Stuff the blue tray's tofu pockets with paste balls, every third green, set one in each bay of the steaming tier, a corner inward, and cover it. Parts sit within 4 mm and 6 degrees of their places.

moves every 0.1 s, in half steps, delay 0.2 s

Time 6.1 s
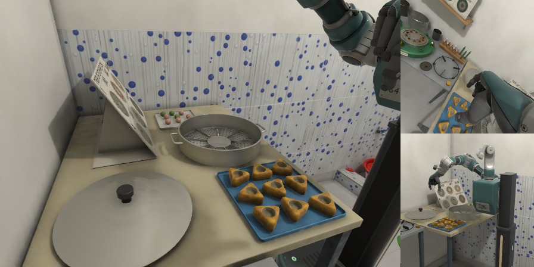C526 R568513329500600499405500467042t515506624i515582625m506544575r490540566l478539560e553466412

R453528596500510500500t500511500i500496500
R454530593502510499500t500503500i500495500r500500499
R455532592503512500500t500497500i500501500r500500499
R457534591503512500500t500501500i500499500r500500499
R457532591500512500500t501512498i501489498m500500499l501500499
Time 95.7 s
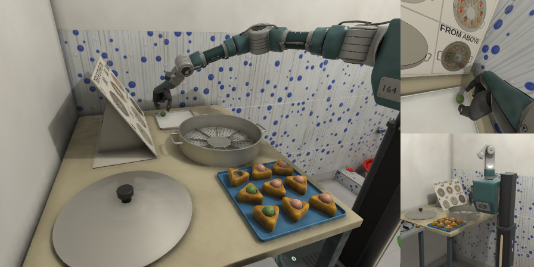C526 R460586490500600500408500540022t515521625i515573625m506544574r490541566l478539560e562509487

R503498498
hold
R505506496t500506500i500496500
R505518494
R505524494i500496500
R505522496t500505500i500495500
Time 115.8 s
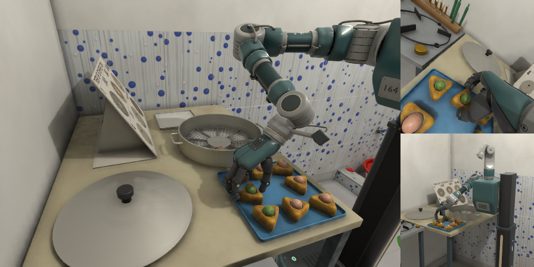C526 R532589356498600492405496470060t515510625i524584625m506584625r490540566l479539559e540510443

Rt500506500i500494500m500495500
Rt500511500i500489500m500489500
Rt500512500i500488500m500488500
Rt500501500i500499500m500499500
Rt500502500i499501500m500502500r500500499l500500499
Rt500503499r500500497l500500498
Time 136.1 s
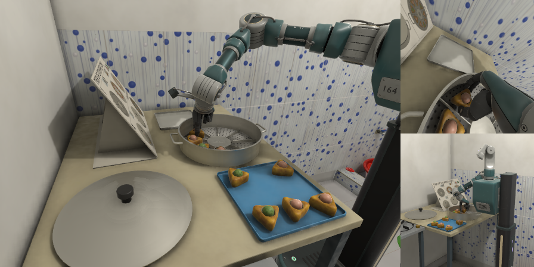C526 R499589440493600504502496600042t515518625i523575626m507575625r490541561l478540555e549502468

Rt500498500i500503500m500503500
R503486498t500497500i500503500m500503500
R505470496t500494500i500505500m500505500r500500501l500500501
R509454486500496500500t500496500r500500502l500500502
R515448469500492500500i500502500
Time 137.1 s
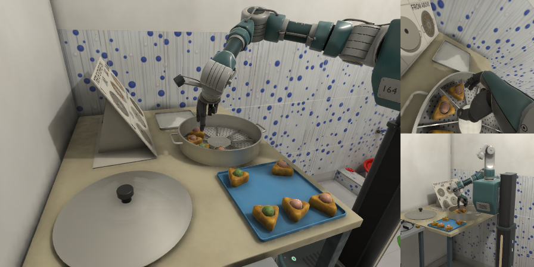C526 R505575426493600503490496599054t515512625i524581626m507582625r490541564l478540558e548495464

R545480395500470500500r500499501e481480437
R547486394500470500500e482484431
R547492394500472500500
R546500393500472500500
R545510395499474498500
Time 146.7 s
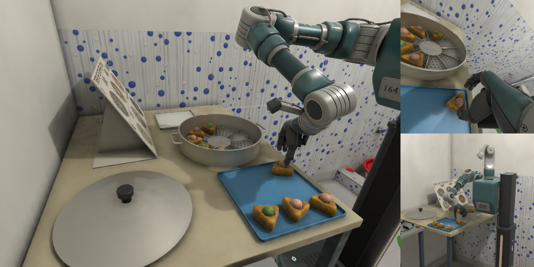C526 R563580385494600505515496599054t515512624i524581625m507581625r490541566l478539559e540499425

R502536499
R502534499
R503526498
R503518498
R502510499
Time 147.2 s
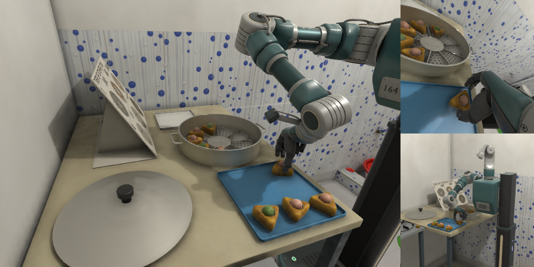C526 R563587385494600505515496599059t515510624i524584625m507584625r490541566l478539559e540504423

hold
hold
R503498500
Rt500504500i500497500m500497500
Rt500510500i500492500m500492500
Rt500513500i500488500m500488500
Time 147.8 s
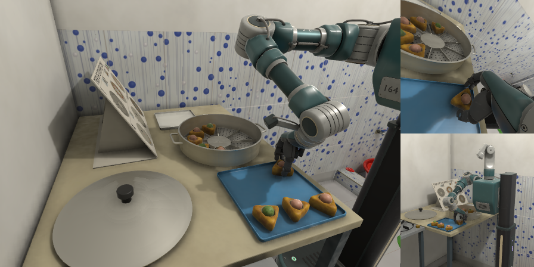C526 R563589385494600504515497599059t515510624i524584625m507584625r490541566l478539559e540505423

Rt500503500i500496500m500495500
Rt500502500m500500499r500500499l501500499
Rt500503499m500501499r500500497l501500498
R502498499t500506500i500499500m500499500l501500497
R502486499i500498500m500497500r500500497e500484503
R503472500500502500500t500504500i500497500l500501498
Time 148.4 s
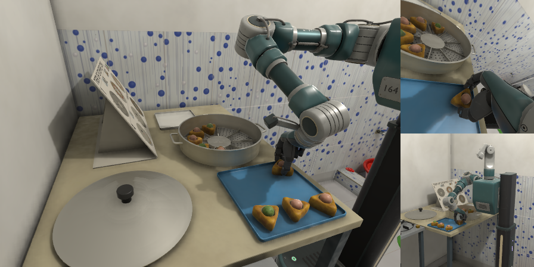C526 R563589385494600504515497599046t515517624i524578626m506578625r490541564l479539558e540505423

R499454508500510500500i499496499m500496499r500501498
R491442519500520500500
R479436540500532500500t501504499
R469440562500540500500t501505499i500499500m500498500
R460450581500546500500
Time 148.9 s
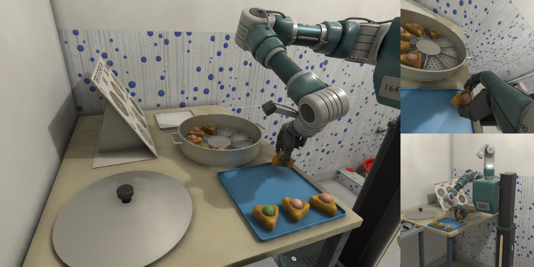C526 R561579388494600505525497597044t515517625i523576625m506576625r490541561l479540555e540497432

R455464592500550500500
R451478595501552502500
R451490595501552502500
R451500595503554500500e543508600
R450506598502554499500e546512590
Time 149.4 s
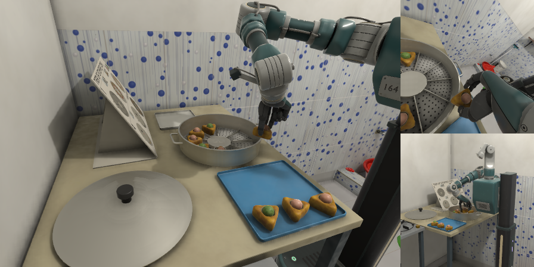C526 R549569411497600506564497577043t515518624i524576625m506576625r490541561l479540555e547495463

R452514597500552500500e544516577
R452522594501550502500
R455532587501546502500
R460540578503542500500
R472546560503534500500
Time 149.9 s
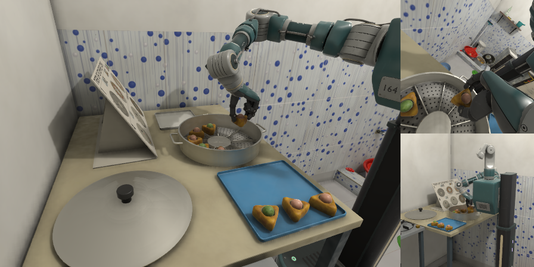C526 R535572436501600507592497539043t515518624i524576625m506576625r490541561l479540555e558499482

R481546541501524502500
R488538521500516503500
R497528510501510502500
R503516500
hold
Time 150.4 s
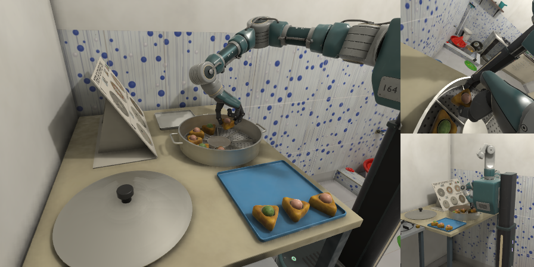C526 R529584449503600507599496515043t515519624i524576625m506576625r490541561l479540555e560504485

hold
R502498499t499503500i500497500
hold
R502506499498498501500
R503516498498496501500
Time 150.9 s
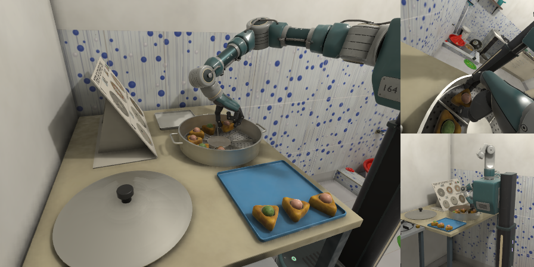C526 R529585449503600508599496514042t515518624i524576625m506576625r490541561l479540555e559504484

R503516498t500505500m500497500
R503512498
hold
hold
hold
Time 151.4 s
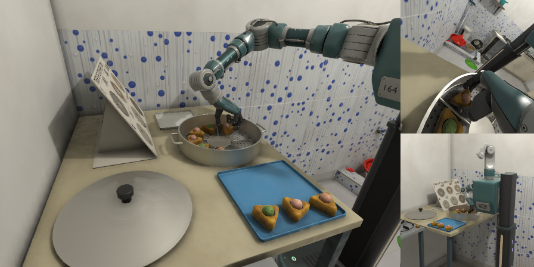C526 R529589449502600507599497516042t514519625i524575625m506576626r490541561l479540555e559506484

hold
hold
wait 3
R502502499500502500500t501503500m500498500
R503504500t500501500i500499500m500499500
Rt500499500i500501500m500501500
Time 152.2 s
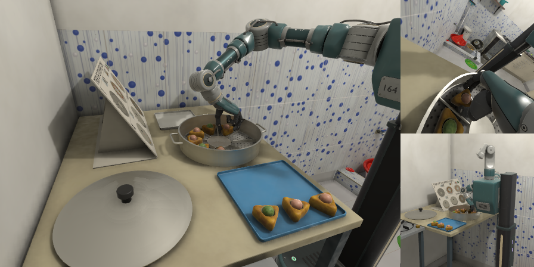C526 R529589448502600507599497516041t514519625i524575625m506575626r490541561l479540555e559506484

R503498500t500498500i500502500m500502500
R503488498t500498500i500503500m500503500
R503474498t500497500i500503500m500503500
R505456489500494500500t500495500i500505500m500505500r500500501l500500501e505480504
R509446479500484500500i500503500r500500502l500500502
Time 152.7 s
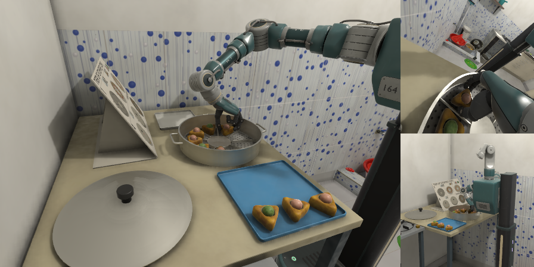C526 R529588448502600507599497515046t514517625i524577625m506578626r490541561l479540555e559505484

R515446449500470503500m500502500
R522454425500460503500r500500502l500500502
R526464407498450501500r500500502
R527472401498444501500e461478439
R529480400497442502500r500500502l500499501e460474428
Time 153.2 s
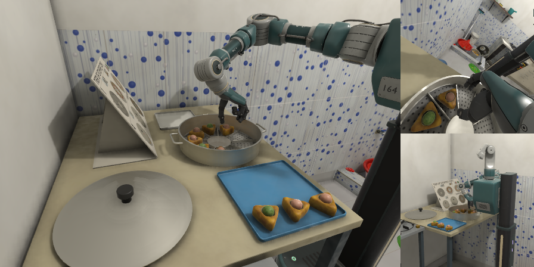C526 R532575437499600506592498538054t514512625i524581625m506582626r490541563l478540558e555499478

R530484402496442501500r500499501
R528490406496442501500r500499501
R526492407496442501500l501500501
R526494407494442499500
R527496408494442499500
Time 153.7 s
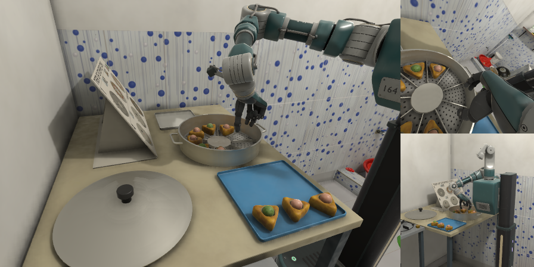C526 R539571411495600502560501580054t514512625i524581625m506582626r490540565l478539559e545494458

R526498410496444501500
R526498410496442501500e487490411
R526500407496442498500e493484409
R525502405496442498500e501474403
R524506404496442498500e507478404
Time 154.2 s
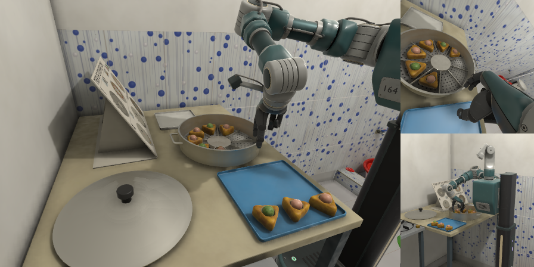C526 R546571387497600496511504599054t514512625i524581625m506582626r490540566l479539560e541492434

R527508401496442498500e509492410
R527512398496444498500e511506413
R527516398496446498500e515512415
R525520408498450497500
R521524420498458497500
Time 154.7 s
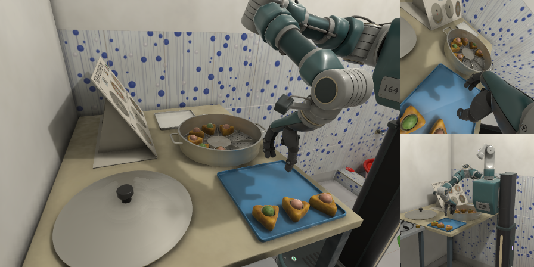C526 R552573360502600493460507591054t514512625i524581625m506582626r490540566l479539560e544490409

R514526445497472500500e506532461
R510526470498484501500
R505518489498492501500
hold
hold
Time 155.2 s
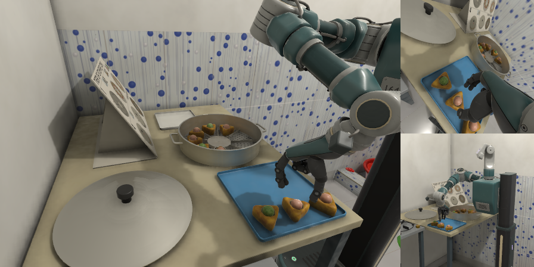C526 R556580345506600493436509576054t514512625i524581625m506582626r490540566l479539560e546496399

hold
R503514500t501497500i500503500m500502500
R503528500m500503500
R503536500499500498500
R503534500
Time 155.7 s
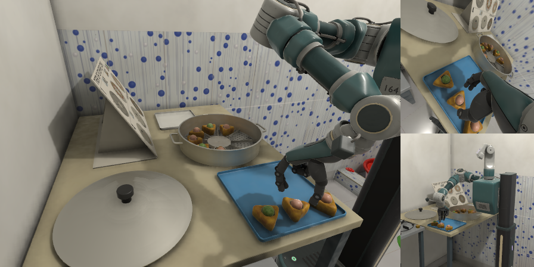C526 R556582345506600493436509576056t515511625i524582625m506582626r490540566l479539560e546498399

R503526500
R503518500
R502508499
hold
hold
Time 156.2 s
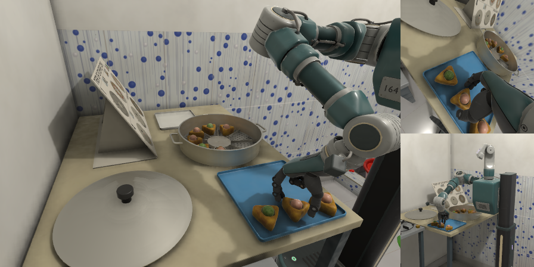C526 R557589345507599492436510576059t515509625i524584625m506584626r490540566l479539560e546502398

Rt500502500i500497500m500497500
Rt500507500i500492500m500491500
Rt500511500i500488500m500487500
Rt500511500i500489500m500492500
Rt500500499i500498500m500497499
Rt500503499m500498498l500500499
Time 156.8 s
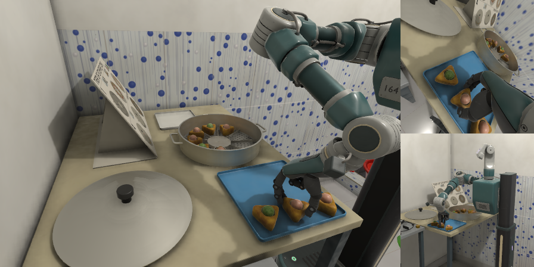C526 R557589345507599492436510576045t515515625i525575626m506575626r490540566l479539560e546502398

Rt500504499i499500499r500500498l500500498
R503488500t500506499i499498499m500497499r500500497l500500497
R502472503m500497500
R497456512t500505500r500500497l500500498
R491448529r500501498l500501498
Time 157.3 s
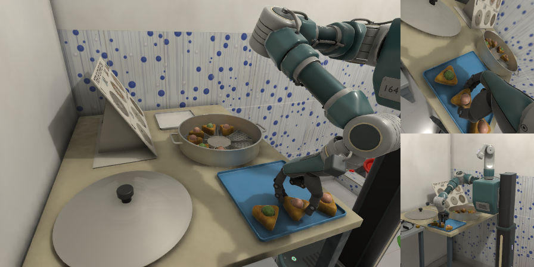C526 R557586345507599492436510576044t515516624i524575625m506575625r490540563l479539557e545500399

R483444552
R477444571
R472452587500502500500
R469460597
R467470601503502500500
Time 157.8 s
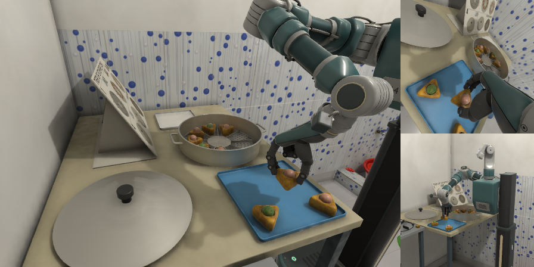C526 R551573360506599492436511576043t515516625i524575625m506574626r491541561l479540555e542490416

R467478601503502500500
R467486601
R466492604500502500500e520494612
R466502604e526502610
R469514600500502500500e529510605
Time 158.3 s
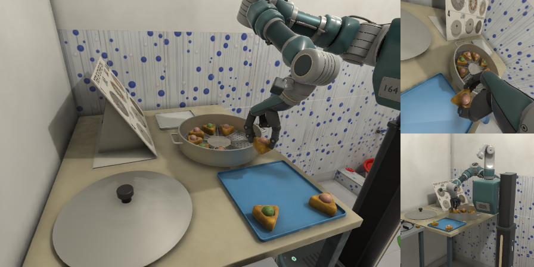C526 R541568387506599492437510577043t515516625i524575625m506574625r491541561l479541555e544486446

R472532587503502500500
R478550568
R488560538
R496558515e495540511
R501546502e493542500
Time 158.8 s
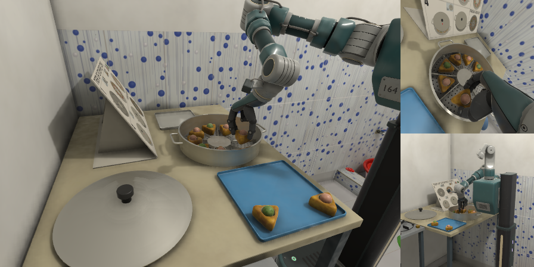C526 R534577408506600493438510578043t515517625i524575625m506574625r491541561l479541555e549491465

R503532500e496534501
R503516500i500497500m500497499r499500499e498518501
hold
hold
hold
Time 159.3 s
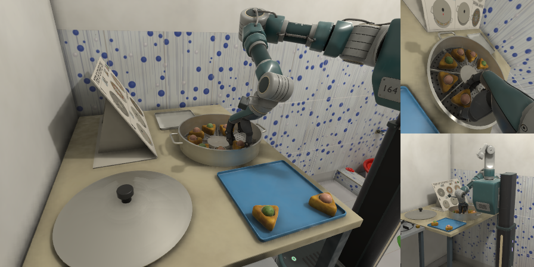C526 R534585408506600493438509578042t515517625i524574625m506574625r490541561l478541555e548498465

R502508499
R501516502
R501518502
R503512500498500501500
hold
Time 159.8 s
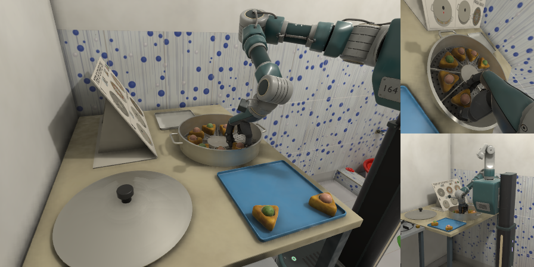C526 R534588409506600493438509578042t515517625i524574625m506573625r490541560l478541555e548499465

hold
R502500499
hold
Ri500499500m500499500
R502500499500498500500t500501500
R500502500t500499500i500501500m500501500
Rt500498500i500501500m500501500
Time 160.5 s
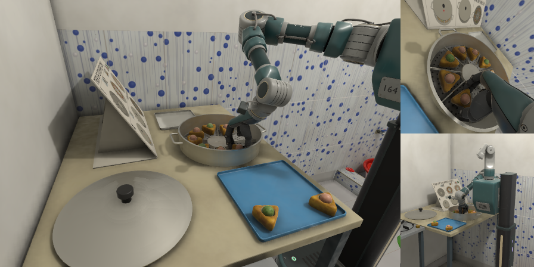C526 R534589409506600492438510578042t515517625i524574625m506573625r490541560l478541555e548500465

R502498499t500498500i500502500m500502500
R503488498t500497500i500503500m500503500
R503474498t500496500i500506500m500506500r500500501l500500501
R503456498500498500500t500497500m500506500r500500502l500499502
R503444490500496500500t500499500r500499503l501498503
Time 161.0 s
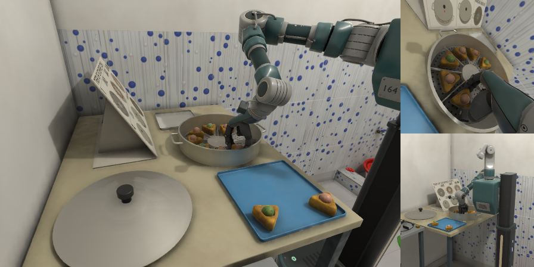C526 R534587409506600492437510577049t515513625i524577625m506577625r490541560l478541555e548499466

R503436470501494502500r500499503l501499503
R505434449500490500500r500500502
R506442424500486500500r500500502l500500502
R507454408500486500500r500500502e479466426
R507470398502484499500
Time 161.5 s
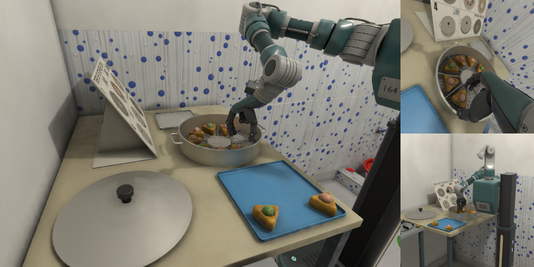C526 R534571399506600492432510573054t515512625i524581625m506581625r490540564l479539559e547492461

R508482395500484500500
R508494395500484500500
R509500397500484500500
R509506397500482500500
R508512395498482501500
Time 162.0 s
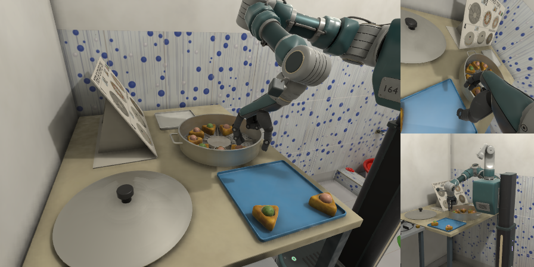C526 R536567372508600495422510562054t515512625i524581625m506581625r490540566l478539560e542488435

R509520397498484501500
R509524400498486501500
R506530414498488501500
R505536429498490501500
R504536455500492500500
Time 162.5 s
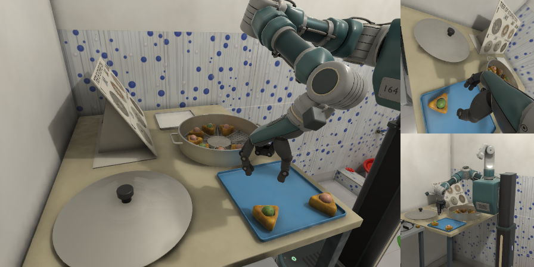C526 R538573346508600495414510551054t515512625i524581625m506581625r490540566l478539560e543494412

R504530475
R503518490498498501500
hold
hold
hold
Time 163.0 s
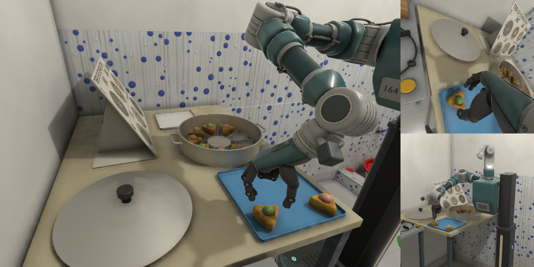C526 R538579339509600495412510547054t515512625i524581625m506581625r490540566l478539560e543498406

R502514499t500498500i499503500m500503500
R500528500t500497500
R501536502i500503500
R503534500
R503528500i500501500
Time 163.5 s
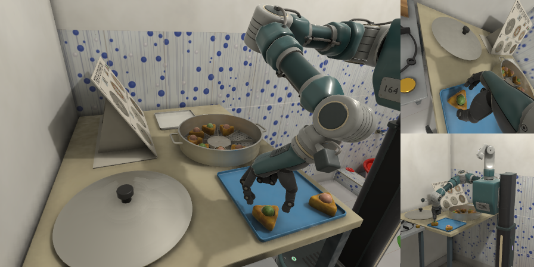C526 R538584340509600495412510547059t515510625i523583625m506584625r490540566l478539560e543501405

R502518499
R503510500
hold
hold
R502498499
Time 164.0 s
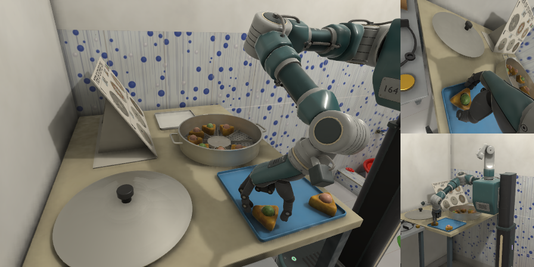C526 R538589340509600495412510547060t515509625i523584625m506584625r490540566l478539560e543504404

Rt500502500i500497500m500497500
Rt500508500i500491500m500492500
Rt500511500i500488500m500488500
Rt500511500i500489500m500489500
Rt500504500i500495500m500495500
Rt500503499i500500499m500500499r500500499l501500499
R503498500r500501498l501501498
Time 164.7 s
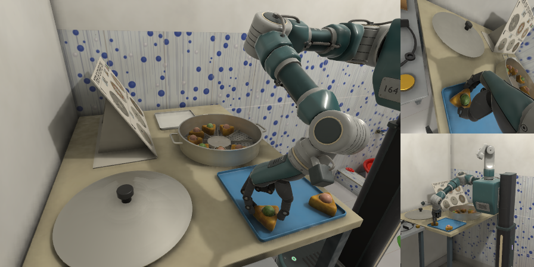C526 R538589340509600495412510547044t515515625i524574626m506574626r490540566l478539560e543504404

R503488500t501504499r500500497l501500497
R504474505t501505499i499497500m500497499r500500497
R504462522500498500500m500496500r500500497l500500498e496468522
R503456542500496500500t500504500i499496500r500501498l500501498
R505454565500494500500
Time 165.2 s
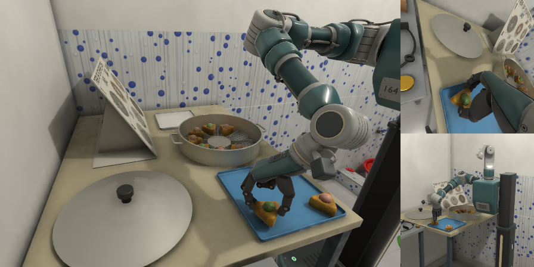C526 R538584341509600495412510547044t515517624i524575625m506575625r490540562l479539557e543500407

R507456584500492500500t500505500i500497500r500501499
R506460597500490500500m500498500
R507464601502490499500
R509470605502490499500
R509474605502488499500
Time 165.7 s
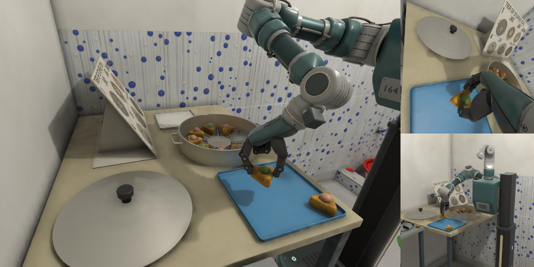C526 R539573364509600495409510540043t515516624i524574625m506574626r490541561l479540555e541490430

R509478607500488500500
R509482607500490500500
R509488607502490499500e546498627
R509494607502488499500e559512632
R509504607502488499500e572546636
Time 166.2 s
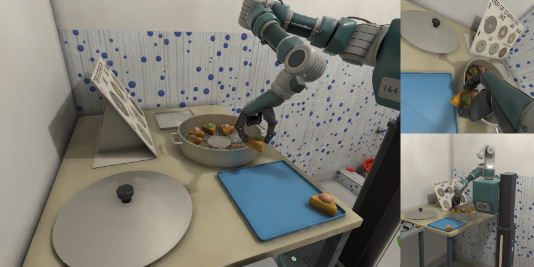C526 R541568393509599496405510531042t515517624i524574625m506574626r490541561l479540555e549487463

R509516605501490502500e584566639
R508532593501490502500e588574617
R508546576500492500500e582568589
R505556551502494499500e556554553
R503556525
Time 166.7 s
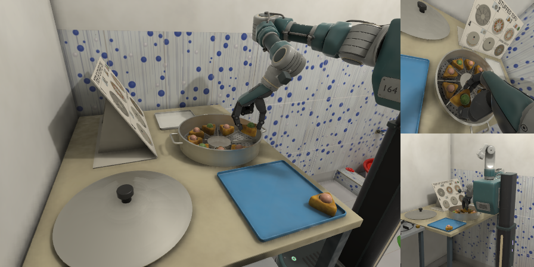C526 R542574418510599497403510521042t515517624i524574625m506574626r490541561l479540555e570502494

R500546507501498502500
R501532502
R503518500
hold
R503498498t499505500i500497500m500497499
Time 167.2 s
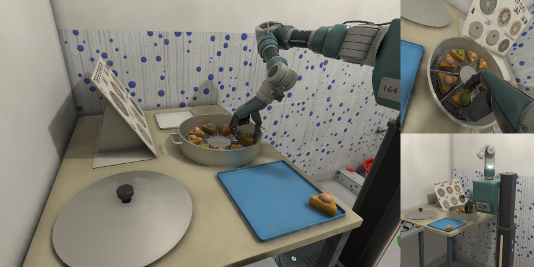C526 R542585422510600498402510519042t515517624i524574625m506574626r490541561l479540555e572507496

hold
hold
hold
R499508498
R497516500
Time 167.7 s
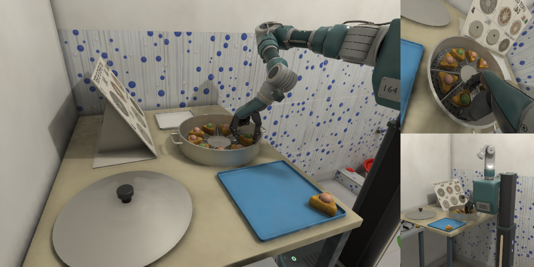C526 R542585422509600498402510520041t514517625i524573626m506574625r490541561l479540555e572507496

R500516500e501512502
R500510500
R502504499
Rt501505499
hold
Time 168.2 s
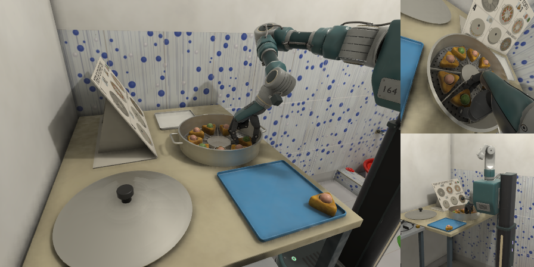C526 R541588422509600498402510520041t514518625i524573626m506573625r490541561l479540555e571509496

R503500500
Rt501503500
R503502500t500501500i500499500m500499500
R503504500t500499500i500501500m500501500
Rt500499500i500502500m500502500
